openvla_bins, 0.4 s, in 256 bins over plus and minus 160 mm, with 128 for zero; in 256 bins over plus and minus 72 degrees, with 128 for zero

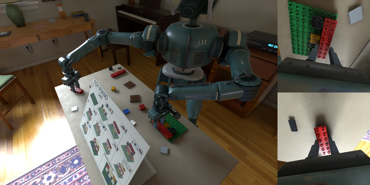R -438 -22 975, 4 75 66, -44 61 -66, 31. L 104 161 716, 3 75 67, -81 41 -42, 35. Base. Camera 633, -4 -75 -66

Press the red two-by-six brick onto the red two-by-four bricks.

163 123 87 128 128 128 40 139 105 122 128 129 127 105 128 128 128
